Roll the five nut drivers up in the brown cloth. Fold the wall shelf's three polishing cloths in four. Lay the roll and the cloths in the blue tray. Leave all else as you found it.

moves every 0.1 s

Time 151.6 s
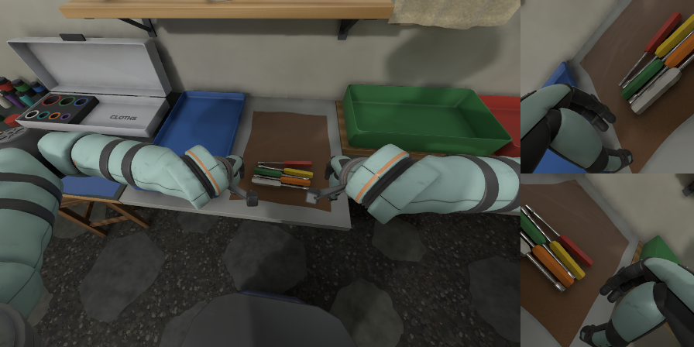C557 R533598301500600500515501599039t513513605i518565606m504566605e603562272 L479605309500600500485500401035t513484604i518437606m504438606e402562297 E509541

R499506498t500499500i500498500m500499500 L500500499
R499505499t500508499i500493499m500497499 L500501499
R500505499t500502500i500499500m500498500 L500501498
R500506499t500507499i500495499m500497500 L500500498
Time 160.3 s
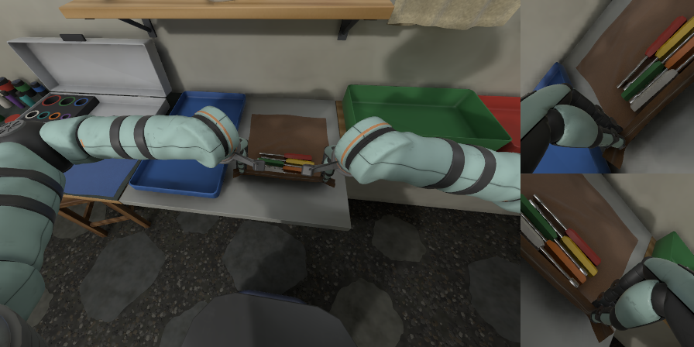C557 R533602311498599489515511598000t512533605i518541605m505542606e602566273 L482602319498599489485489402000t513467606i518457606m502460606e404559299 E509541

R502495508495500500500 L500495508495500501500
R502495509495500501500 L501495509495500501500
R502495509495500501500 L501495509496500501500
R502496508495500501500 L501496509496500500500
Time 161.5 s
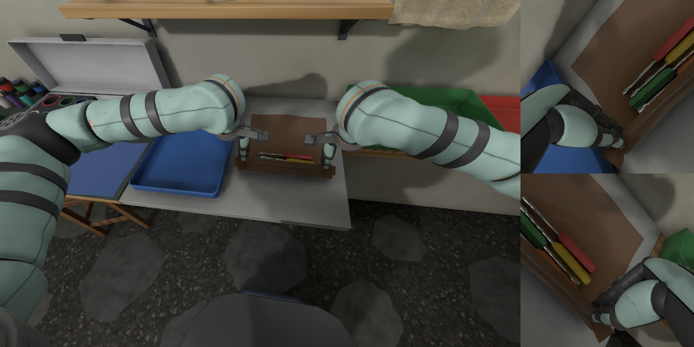C557 R534600318496597476515524596000t512533605i518541605m505542606e599564275 L483600326496597476485476404000t513467606i518457606m502460606e407557301 E509541

R502500504496500500500 L500499505496500500500
R502500507495501501500 L501499507495500501500
R502500509493500502500 L501500509494500501500
R502501511492500502500 L501501511492500501500
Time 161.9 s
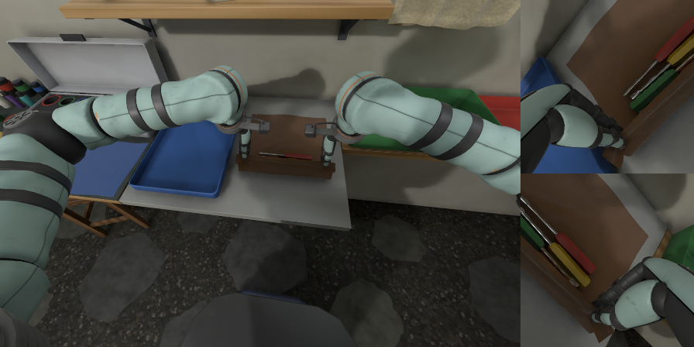C557 R534601321495595468514532594000t512533605i518541605m505542606e598564276 L483601329495595469486468406000t513467606i518457606m502460606e409557301 E509541

R503502512491500501500e489505506 L501502512491500501500
R503503512491500501500 L500502512491500501500
R502503511491500501500 L501502512491500502500
R503503511491500501500 L501502512491500502500
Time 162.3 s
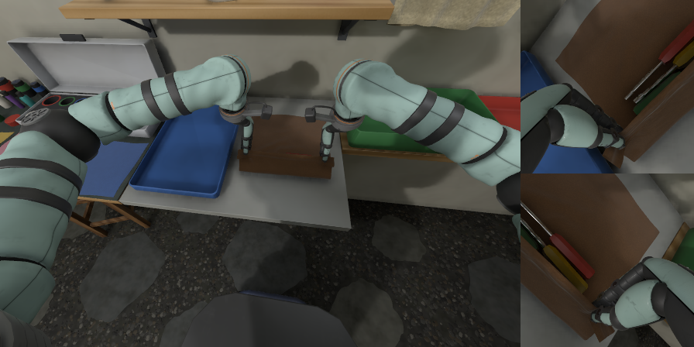C557 R535602326493590457514544589000t512533605i518541605m505542606e593564279 L484602333494590457486456411000t513467606i518457606m502460606e414558303 E509541

R503504511491500502500 L501503512491500501500
R503504511491500502500 L501504511491500501500
R503504510491500501500 L500505511491500502500
R502506510491500501500 L500506511491500502500
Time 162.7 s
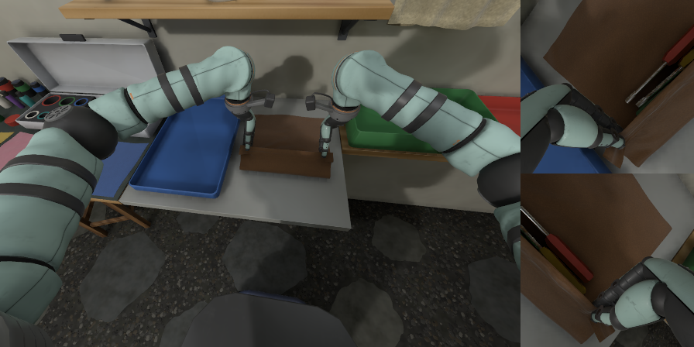C557 R536605331491581443512558580000t512533605i518541605m505542606e587564282 L485604339492581443488442420000t513467606i518457606m502460606e421558305 E509541

R502507510491500501500 L501506510492500502500
R503506509492500501500 L501506509493500501500
R503505508493500501500 L500505508493500501500
R502504505495500501500 L500503506494500501500
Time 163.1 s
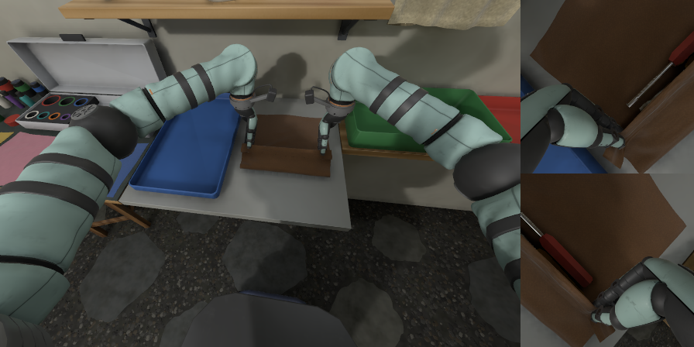C557 R536608335489573432511568572000t512533605i518541605m505542606e580564285 L485608343490573433489432428000t513467606i518457606m502460606e430559306 E509541

R502502502497500500500 L499502504496500501500
R501500500498500500500 L499501501
hold
R501498499
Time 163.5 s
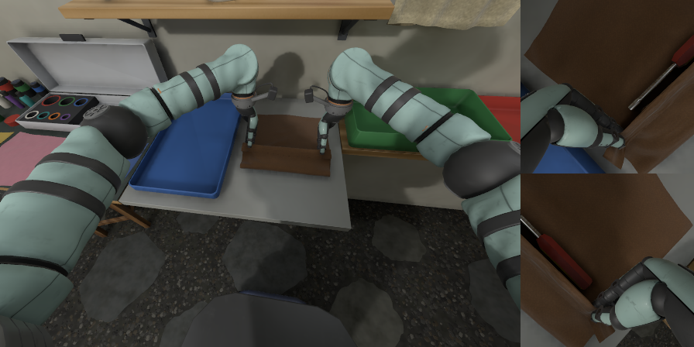C557 R536609336489570430511571570000t512533605i518541605m505542606e577564286 L485609344490571430489429430000t513467606i518457606m502460606e433560307 E509541

hold
hold
R502499502501500500500 L499499502501500500500
R502500505502500499500 L500500505502500500500
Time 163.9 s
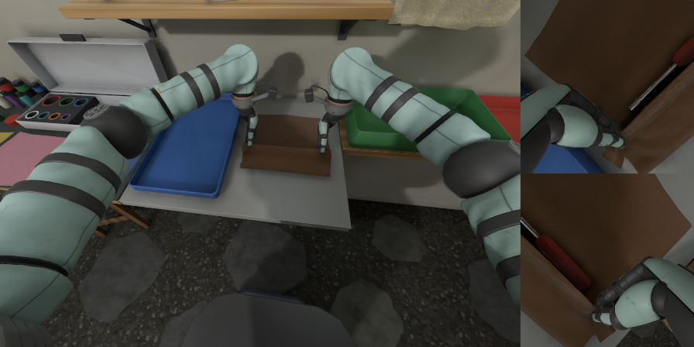C557 R537609337489571430511571570000t512533605i518541605m505542606e577564286 L485609345490571430489430430000t513467606i518457606m502460606e433560307 E509541

R502500506503500499500 L500500506503500500500
R502500506503500499500 L500500506503500500500
R502500505503500500500 L500500506503501500500
R502500505503500500500 L499500506
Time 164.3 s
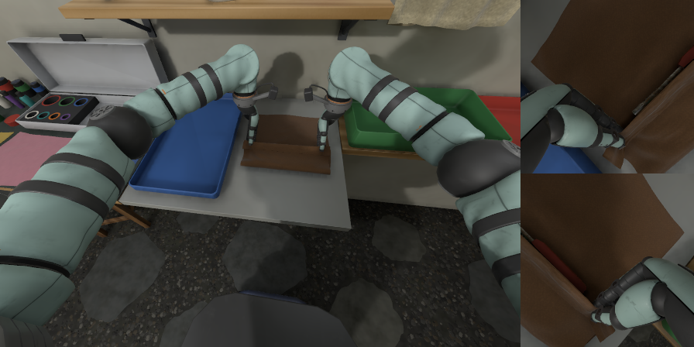C557 R537610340490574433511568573000t512533605i518541605m505542606e575564287 L486610348490574433489432427000t513467606i518457606m502460606e435560307 E509541

L499499503502500500500
hold
L499498499
hold
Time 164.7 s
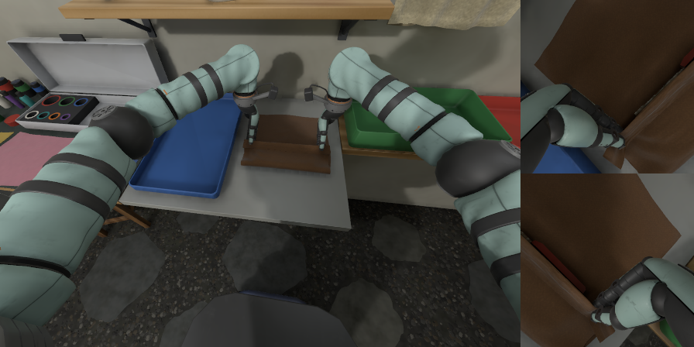C557 R537610341490575434511567574000t512533605i518541605m505542606e575565287 L486610349490574434489433426000t513467606i518457606m502460606e436560307 E509541

Li497522488
Rt504522490i498488494m499495496 Lt502474489i498514493m502505495
Rt502504497i499503499m499506499 Lt500495496i499499498m500490500
R501498499t501490499i500514500m499510499 Lt499511499i499489500m501485499
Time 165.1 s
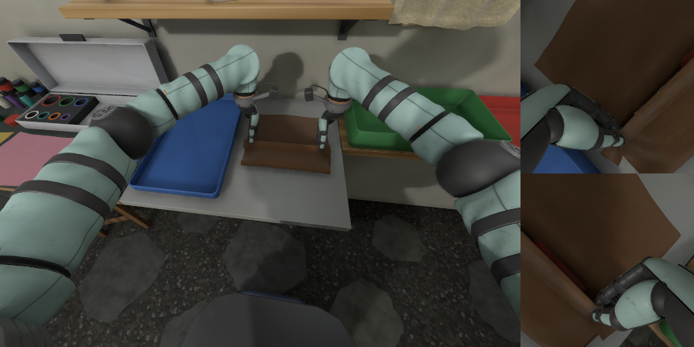C557 R537610341490575434511567574000t512534604i519543605m504544605e575565287 L486610349490575434489433426000t514465606i519455606m503457606e435560307 E509541

Rt501487500i499515500m499512500 Lt499514499i499486500m500486499
Rt501486501i499513500m499511501 Lt499515499i499488499m500490499
Rt500494500i500505500m500506500 Lt500506500i500496500m500496500
Ri500501500m500502500
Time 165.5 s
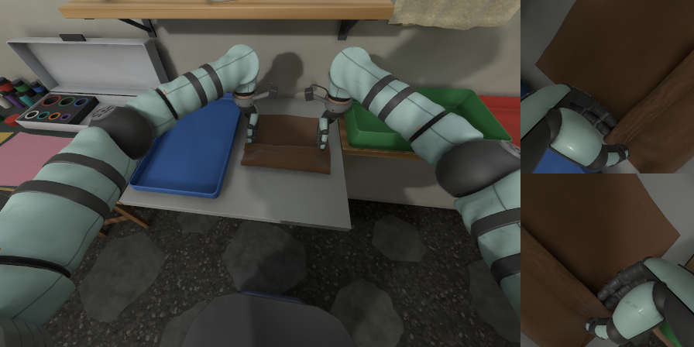C557 R538610341490575434511567574023t513521604i518558605m503557605e575564287 L486610349490575434489433426024t513479604i517442605m503443605e435560307 E509541

Ri500499500
Lt500499500i500501500
hold
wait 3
R500498497 L500498498
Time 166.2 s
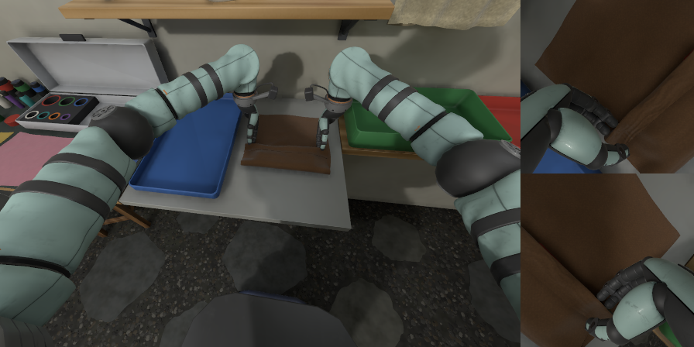C557 R538610341490575434511567574023t513522604i518557605m503557605e575564287 L486610349490575434489433426023t513478605i518443606m503443605e435560307 E509541

hold
hold
hold
R501494504501500500500 L501494504501500500500
R501490510502500500500 L502489509502500499500
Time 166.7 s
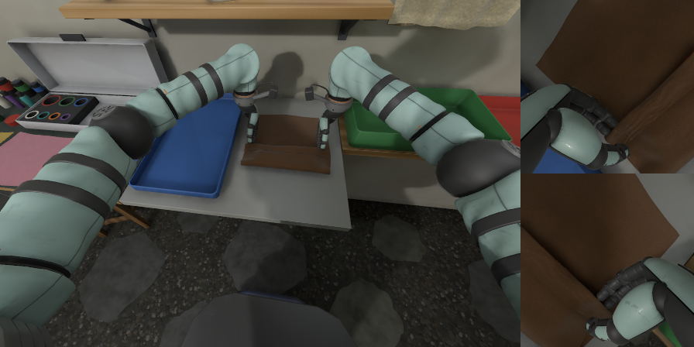C557 R538609342490575435511566574023t513522604i518557605m503557605e574564287 L486609350490575435489434426023t513478605i518443606m503443605e436560307 E509541

R501486508505500499500 L502486508505500499500
R500484504508501499500 L500485504507500499500
R500483500510501498500 L499482500510500499500
R499482497511500498500 L500482497512500498500
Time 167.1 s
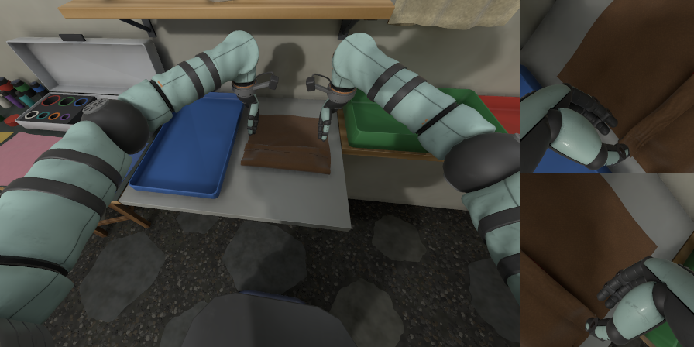C557 R538604345491582443513558581023t513522604i518557605m503557605e577561287 L487603353491582443488442419023t513478605i518443606m503443605e434557307 E509541

R500485497511500498500 L500485497511500498500
R500488497510500499500 L499488497510500498500
R500491498508500499500 L500492498508500499500
R500494498505500499500 L500494498505500499500
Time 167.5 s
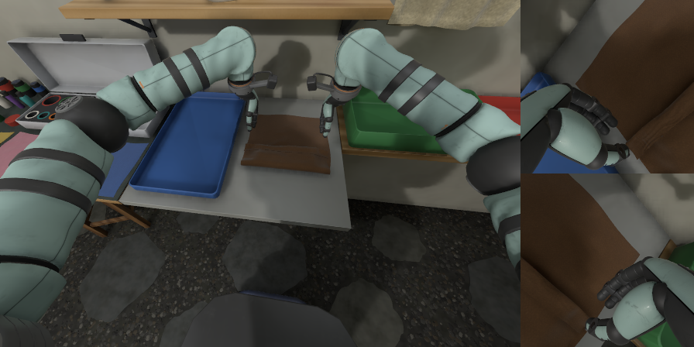C557 R538599345493590456514544589023t513522604i518557605m503557605e583561285 L487599353493590456486456411023t513478605i518443606m503443605e427555307 E509541

R500497498502500500500
R500498499
R500498499 L500498499500500500500
hold
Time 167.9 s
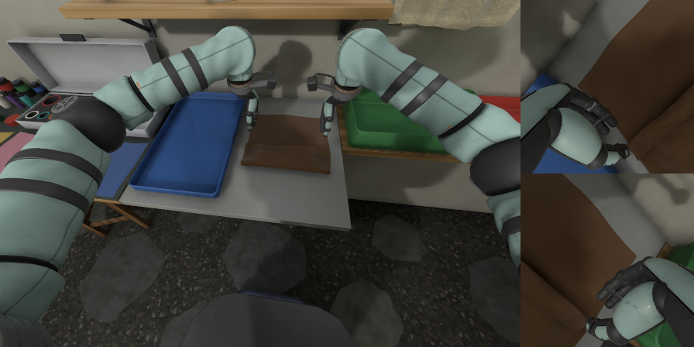C557 R538598345493590458514543589023t513522604i518557605m503557605e584561284 L487598353494590458486457411023t513478605i518443606m503443605e426555306 E509541

Rt500496500i500504500m500504500 Lt500502500i500498500m500498500
R500498497502500500500t500491500i500509500m500509500 L500498497501500499500t500508500i500492500m500492500
R499498496503500501500t500486500i500514500m500514500 L500498496502499498500t500513500i500487500m500487500
R498497494503500502500t500483500i500517500m500516500 L501498494503499498500t500517500i500484500m500484500
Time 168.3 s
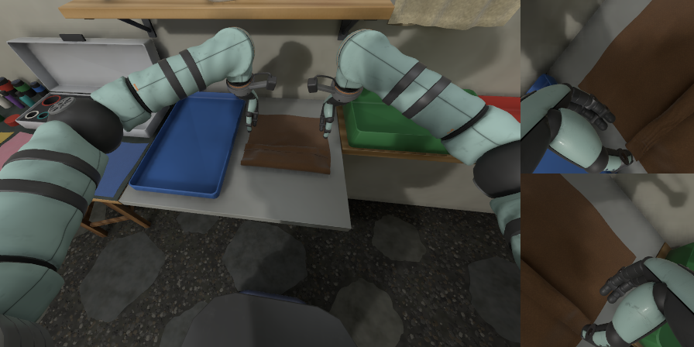C557 R538598344492592461514540591044t513511604i518568605m503568605e585561284 L487598352496591460486460410041t513487605i518433606m503433606e424555306 E509541

R498497493504501502500t500482500i500518500m500518500 L502497492504499497500t500518500i500483500m500483500
R498497492505501502500t500482499i500517499m500518500 L502497492504499496500t500518499i500482499m500482499
R497497492506501503500t500487499i500512499m500513500 L502498492504499496500t500515498i500487498m500485499
R496498493506501503500t500492499e506510495 L502498491505499496500i500492498
